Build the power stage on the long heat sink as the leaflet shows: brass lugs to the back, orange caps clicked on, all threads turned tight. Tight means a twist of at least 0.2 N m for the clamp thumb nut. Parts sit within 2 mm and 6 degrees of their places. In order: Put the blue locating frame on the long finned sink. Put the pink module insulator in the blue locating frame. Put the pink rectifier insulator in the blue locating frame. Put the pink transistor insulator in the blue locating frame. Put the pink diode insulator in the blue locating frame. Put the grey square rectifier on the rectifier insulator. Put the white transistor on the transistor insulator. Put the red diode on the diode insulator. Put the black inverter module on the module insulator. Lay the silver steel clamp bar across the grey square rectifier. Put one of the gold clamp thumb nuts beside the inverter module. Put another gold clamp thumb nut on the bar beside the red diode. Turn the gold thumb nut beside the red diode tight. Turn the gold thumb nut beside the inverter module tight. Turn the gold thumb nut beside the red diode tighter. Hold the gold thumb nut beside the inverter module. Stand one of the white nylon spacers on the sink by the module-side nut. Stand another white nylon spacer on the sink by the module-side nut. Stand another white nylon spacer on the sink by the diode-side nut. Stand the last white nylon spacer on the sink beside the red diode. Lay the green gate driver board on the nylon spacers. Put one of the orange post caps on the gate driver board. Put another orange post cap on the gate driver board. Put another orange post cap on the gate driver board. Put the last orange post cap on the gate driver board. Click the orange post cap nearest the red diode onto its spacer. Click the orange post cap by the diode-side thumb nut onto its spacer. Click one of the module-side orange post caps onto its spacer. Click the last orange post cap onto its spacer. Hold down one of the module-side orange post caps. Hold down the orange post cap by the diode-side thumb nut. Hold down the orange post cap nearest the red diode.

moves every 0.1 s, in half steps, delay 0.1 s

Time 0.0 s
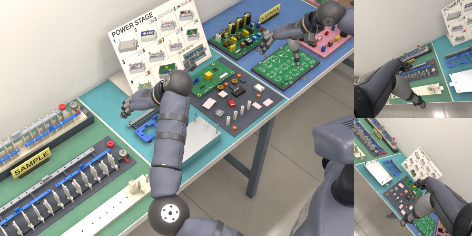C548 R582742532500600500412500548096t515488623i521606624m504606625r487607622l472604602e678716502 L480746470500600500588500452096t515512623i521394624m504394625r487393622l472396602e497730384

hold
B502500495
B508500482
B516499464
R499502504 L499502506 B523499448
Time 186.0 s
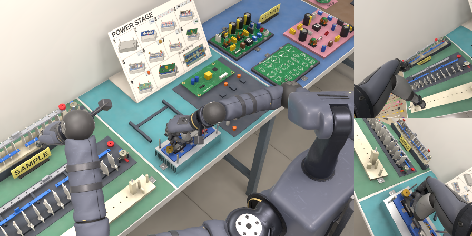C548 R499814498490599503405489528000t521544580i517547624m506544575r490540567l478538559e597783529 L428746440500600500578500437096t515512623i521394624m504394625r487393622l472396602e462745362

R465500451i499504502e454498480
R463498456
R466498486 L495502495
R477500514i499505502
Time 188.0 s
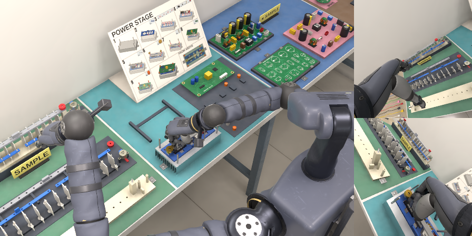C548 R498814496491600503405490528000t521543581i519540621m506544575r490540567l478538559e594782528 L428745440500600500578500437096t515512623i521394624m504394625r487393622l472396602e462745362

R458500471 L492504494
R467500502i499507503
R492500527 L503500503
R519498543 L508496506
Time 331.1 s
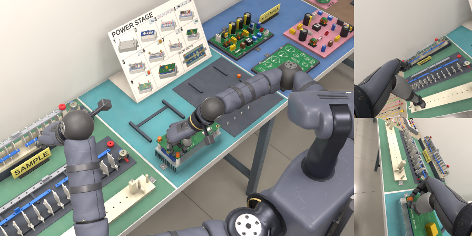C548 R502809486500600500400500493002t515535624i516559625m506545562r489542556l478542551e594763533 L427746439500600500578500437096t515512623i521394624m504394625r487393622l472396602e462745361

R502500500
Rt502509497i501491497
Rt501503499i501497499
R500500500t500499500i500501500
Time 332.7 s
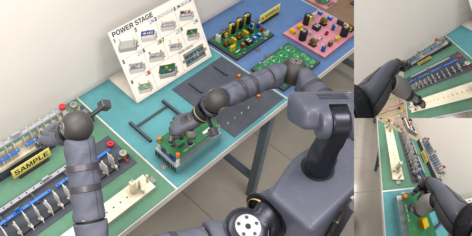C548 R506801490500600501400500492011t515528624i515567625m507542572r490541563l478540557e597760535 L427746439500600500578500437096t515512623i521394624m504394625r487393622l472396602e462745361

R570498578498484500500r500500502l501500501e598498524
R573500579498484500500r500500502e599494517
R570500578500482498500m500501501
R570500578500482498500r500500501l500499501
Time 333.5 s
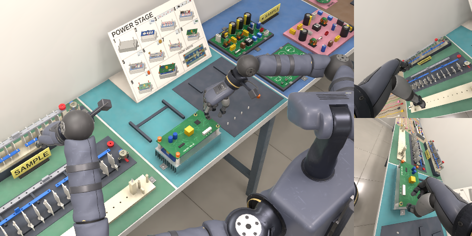C548 R538801525499600500406499467013t515527624i515567625m507544574r490540566l478539560e638761539 L427746439500600500578500437096t515512623i521394624m504394625r487393622l472396602e462745362

R570500576501482498500
R570500576502482500500e545496489
R570500578500482500500e541494490
R570502578500484500500e531492493
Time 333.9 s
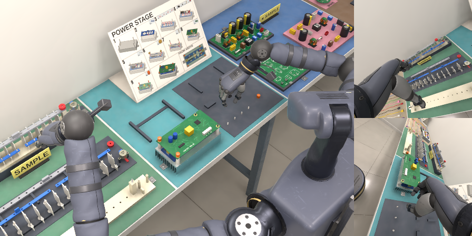C548 R553801542500600500411500455013t515527624i515567625m507544574r490540566l478539560e649760537 L427746439500600500578500437096t515512623i521394624m504394625r487393622l472396602e462745361

R568502578500484500500
R568498578500482500500
R570502578500482498500
R570508576501482498500
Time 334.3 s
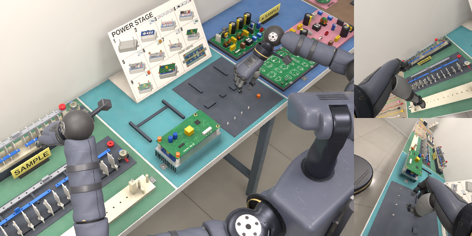C548 R566801556499600499416499445013t515527624i515567625m507544574r490540566l478539560e653760536 L427746439500600500578500437096t515512623i521394624m504394625r487393622l472396602e462745362

R565524573502482500500
R559542566500484500500
R548560552500484500500
R534570537501484498500e480516503
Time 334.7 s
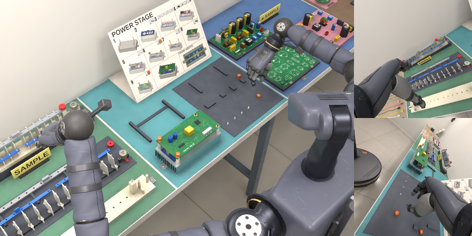C548 R580809572499600499424499435013t515527624i515567625m507544574r490540566l478539560e651763536 L427746439500600500578500437096t515512623i521394624m504394625r487393622l472396602e462745362

R520570522501490498500e484512502
R509560512e488516501
R505544505
R502530501
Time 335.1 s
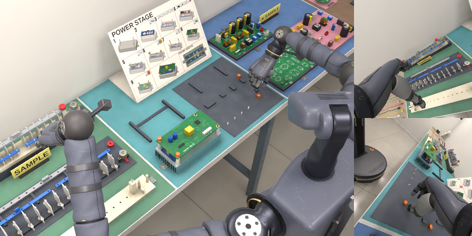C548 R583822575500600499427500431013t515527624i515567625m507544574r490540566l478539560e648766536 L427746439500600500578500437096t515512623i521394624m504394625r487393622l472396602e462745362

R500516500
hold
hold
hold
R500510500
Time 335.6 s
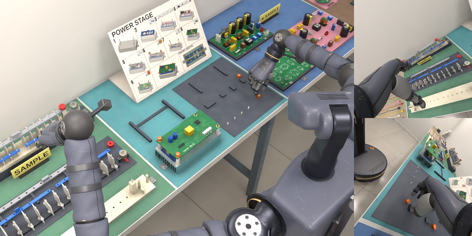C548 R583824575500600500427500431013t515527624i515567625m507544574r490540566l478539560e648767536 L427746439500600500578500437096t515512623i521394624m504394625r487393622l472396602e462745362

R498520500
R496524501
R497520503
R499514502
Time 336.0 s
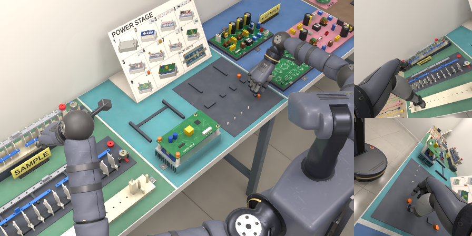C548 R583828576500600500427500431013t515527624i515567625m507544574r490540566l478539560e647769536 L427746439500600500578500437096t515512623i521394624m504394625r487393622l472396602e462745362

R500510500
hold
hold
hold
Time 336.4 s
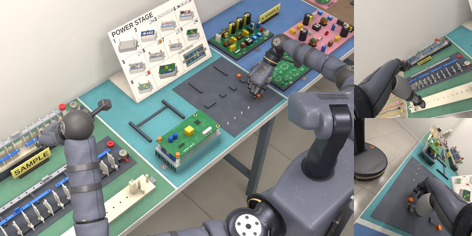C548 R583830576500600500427500431013t515527624i515567625m507544574r490540566l478539560e646770536 L427746439500600500578500437096t515512623i521394624m504394625r487393622l472396602e462745362

Rt500503500i500496500
hold
hold
Rt500503500i500496500
Rt500503501
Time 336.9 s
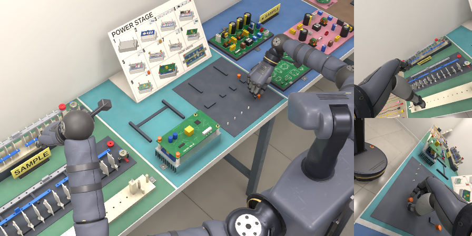C548 R583830576500600500427500431008t515530624i515563625m507544574r490540566l478539560e646770536 L427746439500600500578500437096t515512623i521394624m504394625r487393622l472396602e462745362

Ri500496500
Rt500503500i500496500
Rt500505500i500496500
Rt500502500i500499500
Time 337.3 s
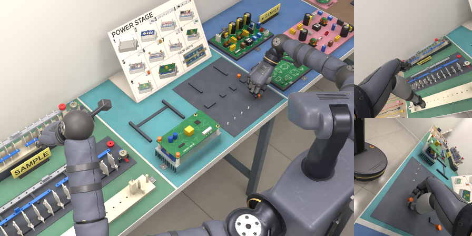C548 R583830576500600500427500431004t515532625i516559626m507544574r490540566l478539560e646770536 L427746439500600500578500437096t515512623i521394624m504394625r487393622l472396602e462745362

Rt501507498i501494498m499500499r500500499l501500499
Rt501512496i502489496m500500497r500500497l501500497
Rt502515495i503486495
R500492500i502487495m500500497r500500497
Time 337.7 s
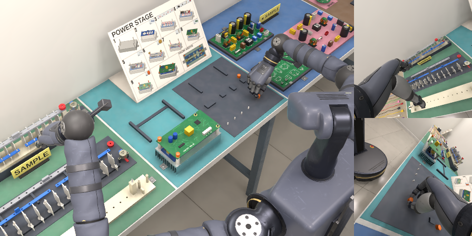C548 R583830576500600500427500431002t515534624i516558625m506544572r490540564l479539558e646770536 L427746439500600500578500437096t515512623i521394624m504394625r487393622l472396602e462745362

R500478500i502486494m500500497r500500497l501501497
R498458499500496502500i502486495m500500497
R497440495500490500500t501515495m500500497r500500497
R490424486500484500500m500500497r500501497l500500498
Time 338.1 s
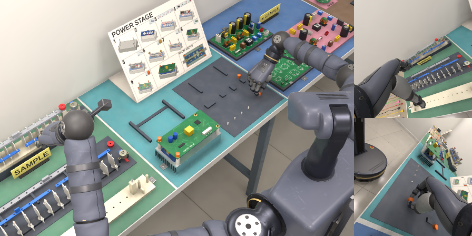C548 R582825576500600500428500431001t515534624i516558625m507544569r490540561l479540555e647768536 L427746439500600500578500437096t515512623i521394624m504394625r487393622l472396602e462745362

R478414470500478500500e492466508
R462418452500474500500t502514496m500500497r500501498l500500498
R447436435500472500500
R438460422500472500500t503514496m500500497r500501498l500501498
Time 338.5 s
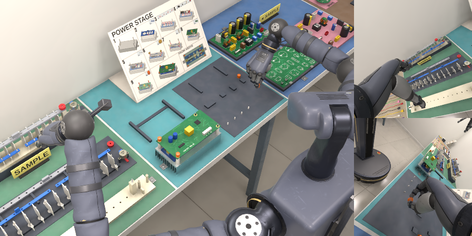C548 R578808570500600500439500421001t514535624i517558625m507544566r490541558l479540553e646762538 L427746439500600500578500437096t515512623i521394624m504394625r487393622l472396602e462745362

R432482415500472500500
R430494414500474500500e461500507
R429500412498474500500m500501499r499501499l500501500e454500507
R430498414498474500500
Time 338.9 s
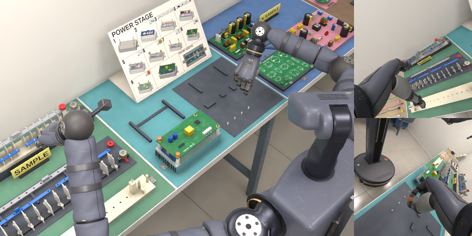C548 R562803550500600501459501409001t515535624i517558625m507544563r490542556l478541551e636761539 L427746439500600500578500437096t515512623i521394624m504394625r487393622l472396602e462745362

R431500412500472500500
R432500415500474500500
R436502421498474500500
R444502429498478500500e436504497
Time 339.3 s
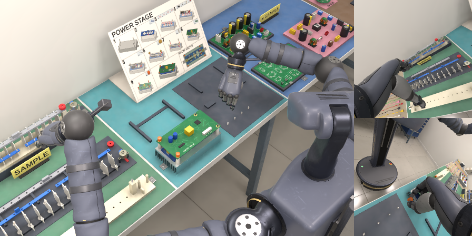C548 R547803532500600500478500403002t515535624i517558625m507545563r489543556l478542551e623764540 L427746439500600500578500437096t515512623i521394624m504394625r487393622l472396602e462745362

R455502441500482500500e448498496
R467504457500490500500
R479510472
R488512486
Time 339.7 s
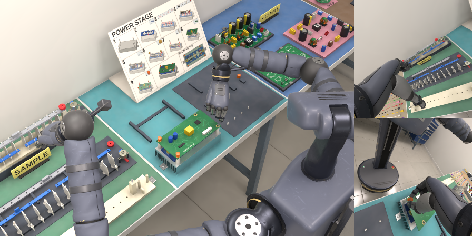C548 R538804520500600500489500401002t515535624i517558625m507545563r489543556l478542551e614764539 L427746439500600500578500437096t515512623i521394624m504394625r487393622l472396602e462745362

hold
hold
hold
R502502501t503514495r500501500
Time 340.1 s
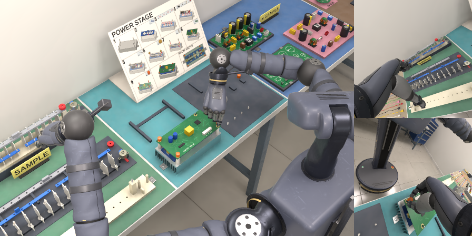C548 R537805519500600500488500401002t515535624i517558625m507545563r489543556l478542551e613765539 L427746439500600500578500437096t515512623i521394624m504394625r487393622l472396602e462745362

R500506502
hold
R500502500
R500504500
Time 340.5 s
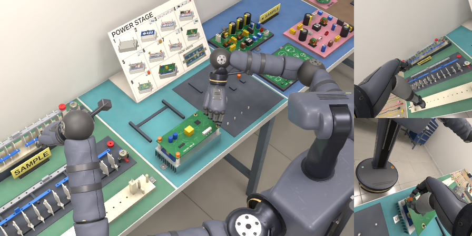C548 R537806520500600500488500401002t516535624i517558625m507545563r490543556l478542551e614765539 L427746439500600500578500437096t515512623i521394624m504394625r487393622l472396602e462745362

R502510500
R500512500
R500512500
hold
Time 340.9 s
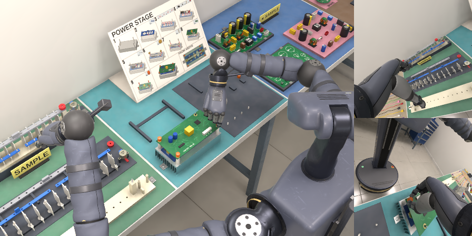C548 R537808520500600500488500401002t516535624i517558625m507545563r490543556l478542551e614766538 L427746439500600500578500437096t515512623i521394624m504394625r487393622l472396602e462745362

hold
hold
Rt501507498i500492498
Rt501500500i500499500
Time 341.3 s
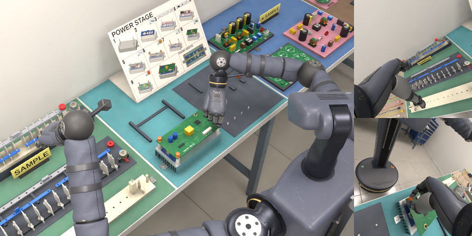C548 R537808520500600500488500401002t516535624i516559626m507545563r490543556l478542551e614766538 L427746439500600500578500437096t515512623i521394624m504394625r487393622l472396602e462745362

Rt500498500i500501500
Rt500497500i501502500
Rt500497500i500504500
Rt500495500i500506500m500500502r500499502l500500501
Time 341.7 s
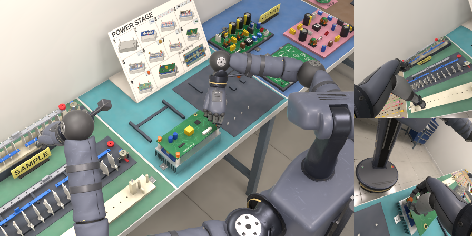C548 R537808520500600500488500401006t516532624i517561626m507545563r490543556l478542551e614766538 L427746439500600500578500437096t515512623i521394624m504394625r487393622l472396602e462745362

Ri499505500m500497504r500500504l500500503
Rt499497500m500498507r500499504l500499504
Rm500499507r501497504l501498506
Rr500497504l501498504
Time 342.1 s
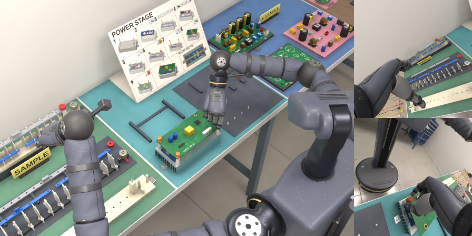C548 R537808520500600500488500401012t515528625i516566626m507543569r490542560l478540556e614766538 L427746439500600500578500437096t515512623i521394624m504394625r487393622l472396602e462745362

Rm500501504r500499504l501499503
Rr500501503
R500492500500504500500m500500502r500500502l501500501
R500480500500510500500i499500500m499500502r500500502
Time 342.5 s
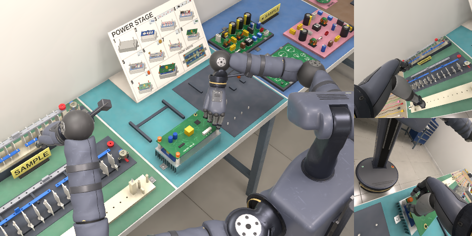C548 R537808520500600500487500401012t515527625i516566626m507543573r490540565l479539559e614766538 L427746439500600500578500437096t515512623i521394624m504394625r487393622l472396602e462745362

R505468511500520500500l500500501
R511462528500530500500
R519466555500536502500
R527482580500536502500e547486505
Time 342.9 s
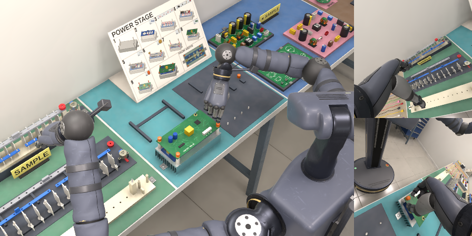C548 R539801526500600500468500405013t515527625i515567626m506543574r490540566l478539560e620763540 L427746439500600500578500437096t515512623i521394624m504394625r487393622l472396602e462745362

R532496597500536500500e546484503
R533500603500536500500
R533500603500538500500
R533500601500538500500
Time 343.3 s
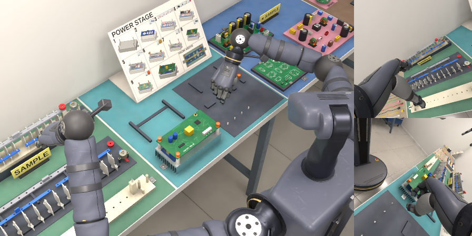C548 R546800547499600500444499417013t515527625i515567626m506543574r490540566l478539560e629761540 L427746439500600500578500437096t515512623i521394624m504394625r487393622l472396602e462745362

R535500601500536500500
R533500601502536500500
R533500601502536500500
R533500601502536500500e498486500
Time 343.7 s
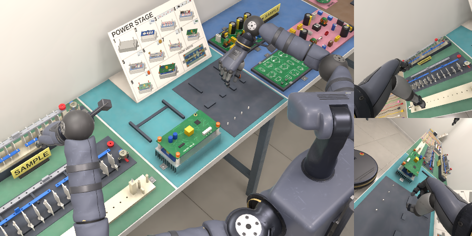C548 R552800566500600500426500433013t515527625i515567626m506543574r490540566l478539560e631761540 L427746439500600500578500437096t515512623i521394624m504394625r487393622l472396602e462745362

R533500601500536500500
R533502601500536500500
R530514598502536500500
R529532594502536500500
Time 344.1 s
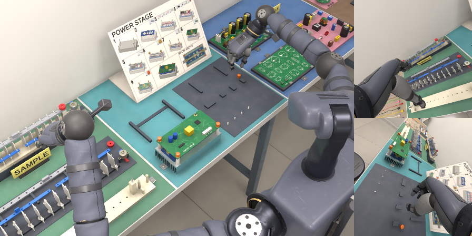C548 R560801590500600499409499458013t515527625i515567626m506543574r490540566l478539560e626758540 L427746439500600500578500437096t515512623i521394624m504394625r487393622l472396602e462745361

R524552581502538500500
R519568561502538500500
R512574540502536500500
R506568523502536500500
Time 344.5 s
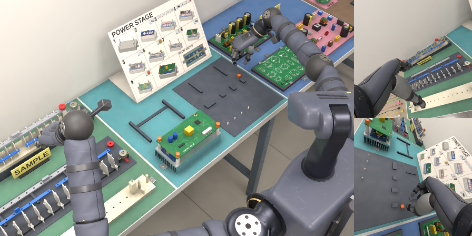C548 R565814603500600499401499484013t515527625i515567626m506543574r490540566l478539560e620763540 L427746439500600500578500437096t515512623i521394624m504394625r487393622l472396602e462745361

R500554510502536500500
R501540504502536500500e561518498
R500524500500528502500
R500510500500514502500
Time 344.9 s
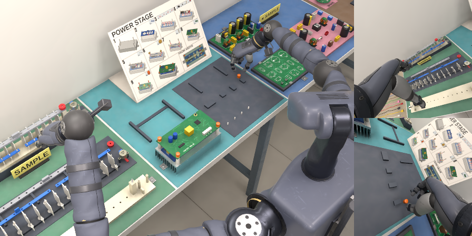C548 R565823605500600500400500507013t515527625i515567626m506543574r490540566l478539560e628767539 L427746439500600500578500437096t515512623i521394624m504394625r487393622l472396602e462745362

R500500500500504500500
hold
hold
R500512498
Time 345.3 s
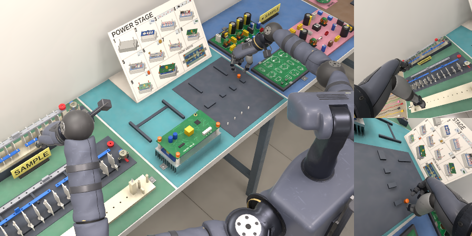C548 R565824605500600500401500511013t515527625i515567626m506543574r490540566l478539560e631767539 L427746439500600500578500437096t515512623i521394624m504394625r487393622l472396602e462745362

R500522498
R500526498
R500522500
R500516500
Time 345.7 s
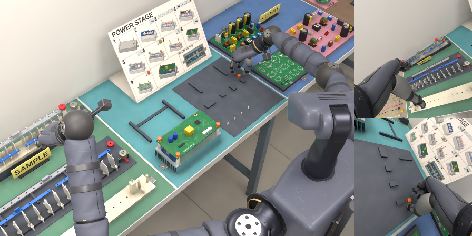C548 R565828605500600500401500511013t515527625i515567626m506543574r490540566l478539560e630769539 L427746439500600500578500437096t515512623i521394624m504394625r487393622l472396602e462745362

R500510500
hold
hold
hold
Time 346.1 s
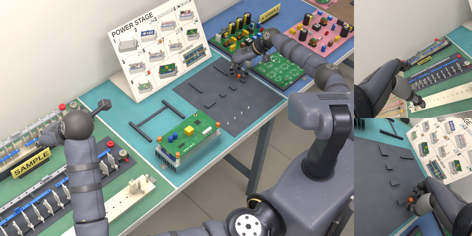C548 R565830605500600500401500511013t515527625i515567626m506543574r490540566l478539560e629770539 L427746439500600500578500437096t515512623i521394624m504394625r487393622l472396602e462745362

Rt500506500i501493500
hold
Ri501492500
Rt500505500i501492500
Rt500505500i501493500
